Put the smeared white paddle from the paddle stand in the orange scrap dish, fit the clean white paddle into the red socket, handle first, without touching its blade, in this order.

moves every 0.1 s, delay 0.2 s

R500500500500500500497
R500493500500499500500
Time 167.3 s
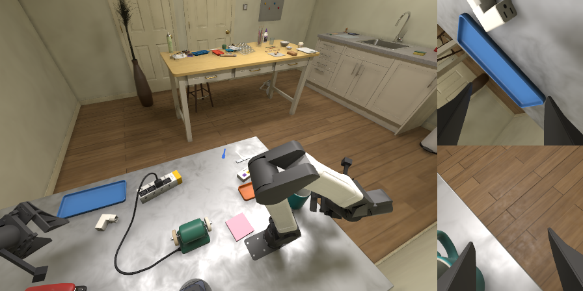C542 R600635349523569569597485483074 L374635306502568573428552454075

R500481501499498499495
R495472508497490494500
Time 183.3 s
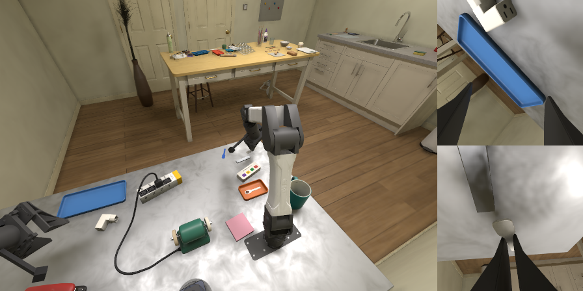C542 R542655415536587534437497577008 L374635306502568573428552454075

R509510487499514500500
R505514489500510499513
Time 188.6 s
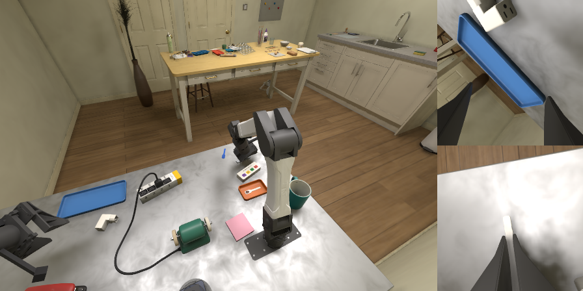C542 R546654413534587536549517415008 L374635306502568573428552454075

hold
R499484505501501501500
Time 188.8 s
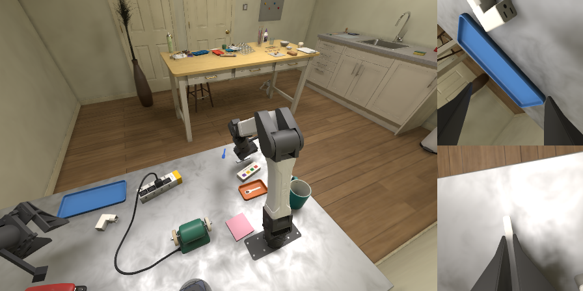C542 R546653413534587537549517415008 L374635306502568573428552454075

R499470508501502502500
R502451509502506507500
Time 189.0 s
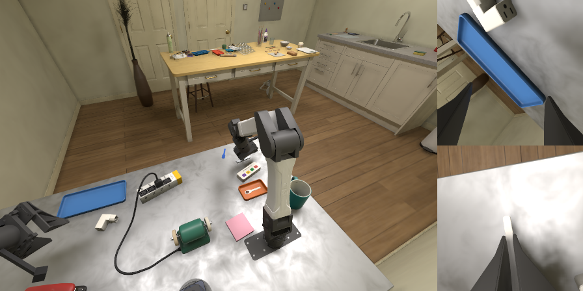C542 R546650414534587536548517414008 L374635306502568573428552454075

R508439505503510513500
R517438496505517521500
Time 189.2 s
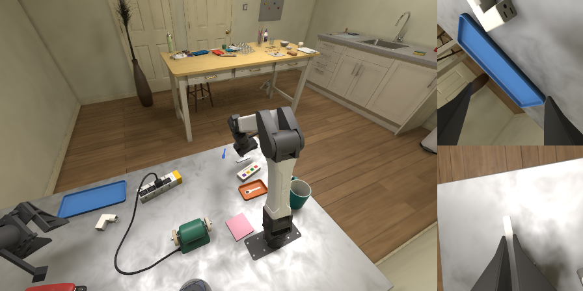C542 R546640416531588536543521412008 L374635306502568573428552454075

R523445485506521527500
R523459476506524530500
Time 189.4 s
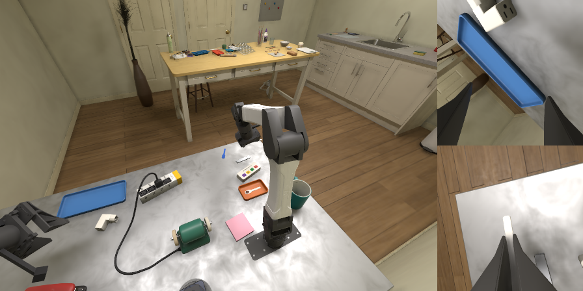C542 R549631416524590536533528410008 L374635306502568573428552454075

R520469472507525531500
R514478472507525531500
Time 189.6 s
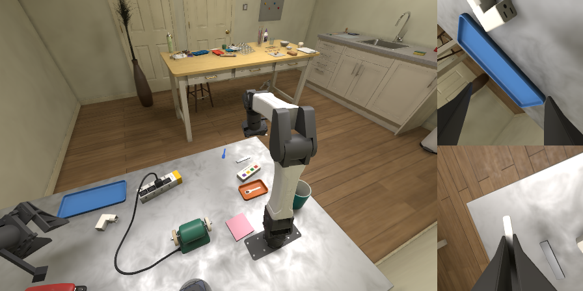C542 R554623411512592537512536407008 L374635306502568573428552454075

R509482473508524532500
R504488473508524532500
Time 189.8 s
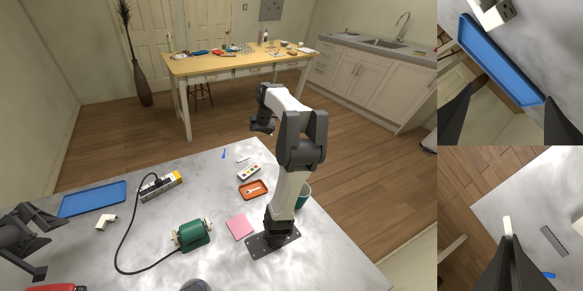C542 R557617405496591542482541410008 L374635306502568573428552454075

R501493474508524533500
R497498478508522533500
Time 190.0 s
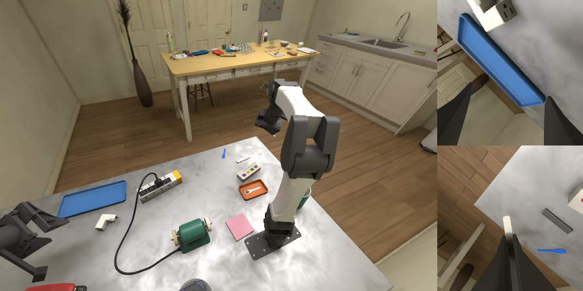C542 R558616401486587547464540415008 L374635306502568573428552454075

R494504481509521533500
R487517483509520533500
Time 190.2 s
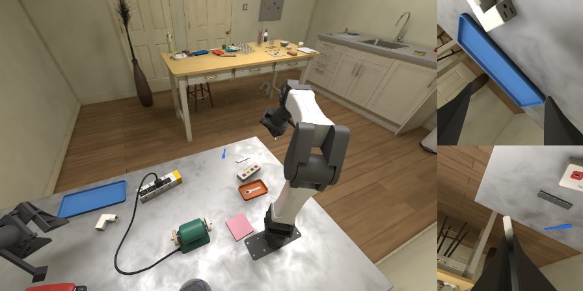C542 R558615396475580554443533425008 L374635306502568573428552454075

R481530484508518532500
R476543485506512525500
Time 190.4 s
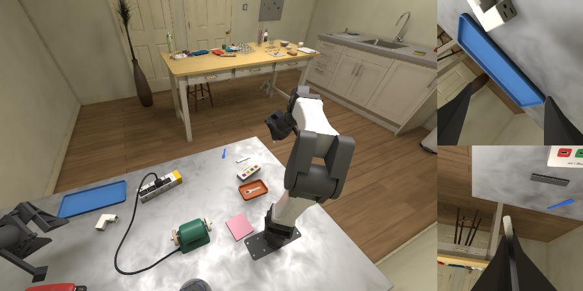C542 R556618393466570563427523435008 L374635306502568573428552454075

R475548485505508517500
R479544487503505510500
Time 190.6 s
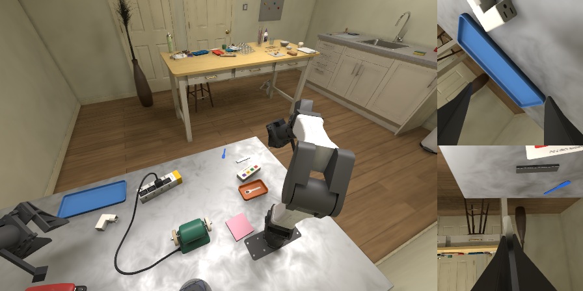C542 R551626389460561569418510443008 L374635306502568573428552454075

R485533491
R491522497502500501500
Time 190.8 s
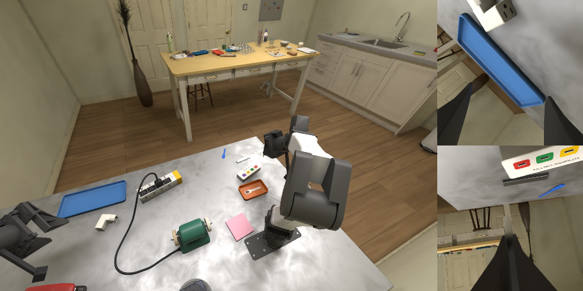C542 R546637386458556571415504447008 L374635306502568573428552454075

R495515499
R497509500
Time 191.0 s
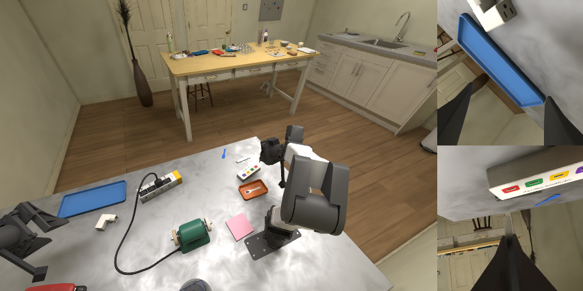C542 R545640386458555572416504447008 L374635306502568573428552454075

hold
hold
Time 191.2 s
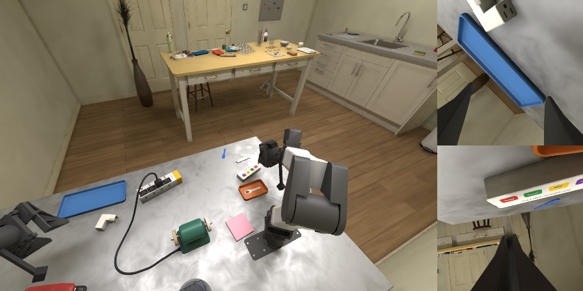C542 R544642386457554572416505447008 L374635306502568573428552454075

hold
R499505499
R498508499
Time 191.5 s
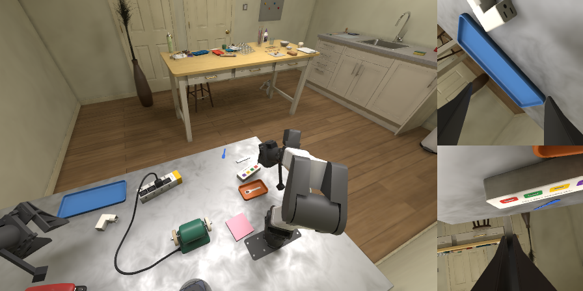C542 R544642386457554572416505447008 L374635306502568573428552454075

R497509500
R497508500
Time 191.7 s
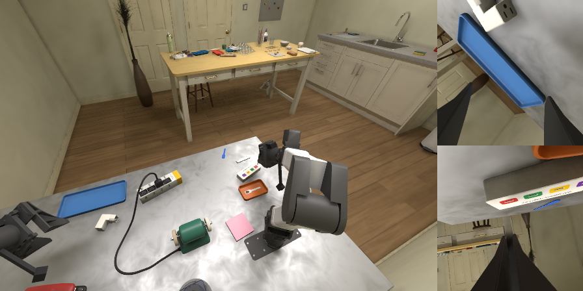C542 R544643386457554572416505447008 L374635306502568573428552454075

R497507500
R498506499
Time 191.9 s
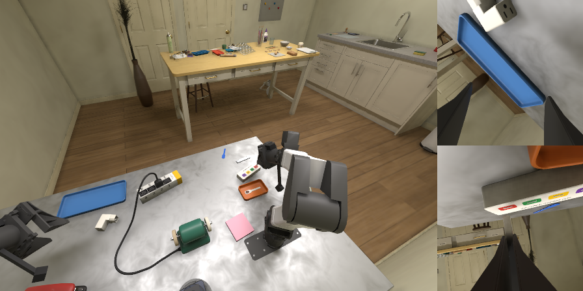C542 R543645386457555572416505447008 L374635306502568573428552454075

hold
hold
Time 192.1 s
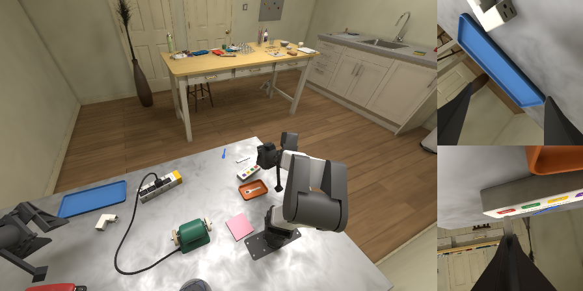C542 R542645386457554572416505446008 L374635306502568573428552454075

R500502500
hold
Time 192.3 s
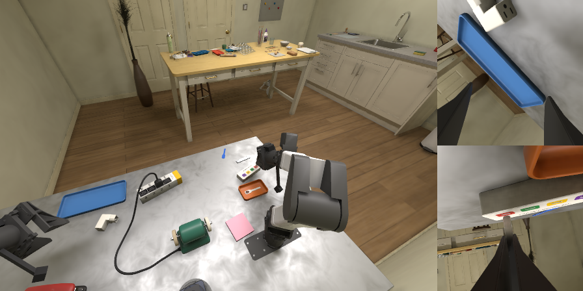C542 R542646386457554572416505446008 L374635306502568573428552454075

hold
R499504500
R499505500
R499505499
R499504499
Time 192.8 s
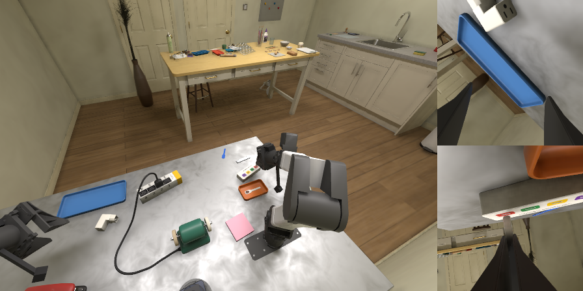C542 R542646386457554572416505446008 L374635306502568573428552454075

hold
R498504498
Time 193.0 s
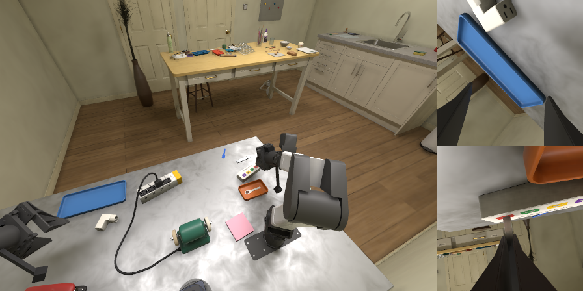C542 R542647386458554573416505447008 L374635306502568573428552454075

hold
hold
